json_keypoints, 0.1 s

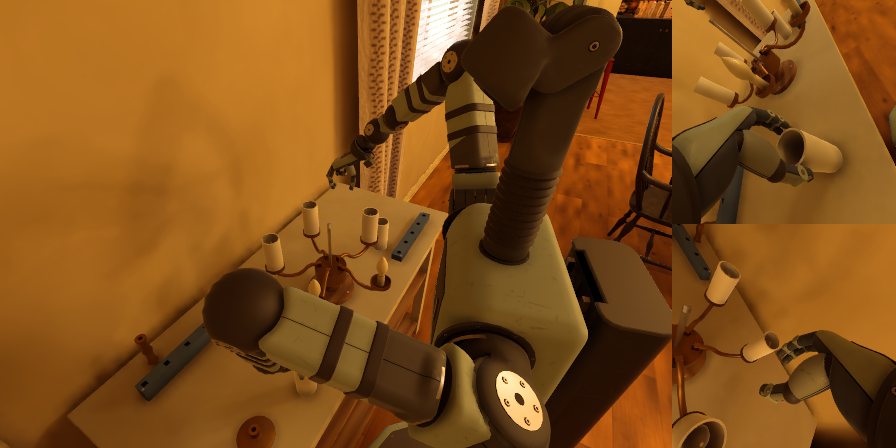R 424 -458 1092, 0 1 -100, 100 -1 0, 42, tips 13 12 105, 20 67 106, 5 67 106, -8 34 55. L 395 13 894, -1 1 -100, -25 97 1, 63, tips 13 -2 105, 20 -77 106, 5 -77 106, -8 -34 55. Base. Camera 177 440 1642, 23 -77 -60, -96 -27 -2
{"right": {"points": [424.2, -458.5, 1212.2, 392.7, -457.5, 1092.3, 455.2, -457.9, 1092.2], "thumb": [12.7, 11.6, 104.8], "index": [19.8, 66.5, 105.5], "middle": [5.1, 66.7, 105.7], "ring": [-8.1, 33.7, 55.4]}, "left": {"points": [395.6, 11.7, 1013.6, 384.4, 53.4, 894.2, 405.4, -26.8, 893.0], "thumb": [12.8, -1.6, 104.5], "index": [19.9, -76.9, 105.6], "middle": [5.2, -77.2, 105.7], "ring": [-8.1, -33.7, 55.4]}, "base": [0.0, 0.0, 0.000]}

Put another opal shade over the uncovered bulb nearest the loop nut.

{"right": {"points": [424.0, -458.4, 1212.3, 392.5, -457.5, 1092.4, 455.0, -457.9, 1092.3], "thumb": [12.1, 11.0, 104.8], "index": [19.7, 66.2, 105.5], "ring": [-8.1, 33.8, 55.4]}, "left": {"points": [395.6, 13.5, 1005.2, 384.7, 54.1, 885.4, 405.9, -26.3, 885.0], "thumb": [12.8, -1.4, 104.5], "index": [19.9, -77.1, 105.5], "middle": [5.2, -77.4, 105.7], "ring": [-8.1, -33.7, 55.5]}, "base": [0.0, -0.1, 0.000]}
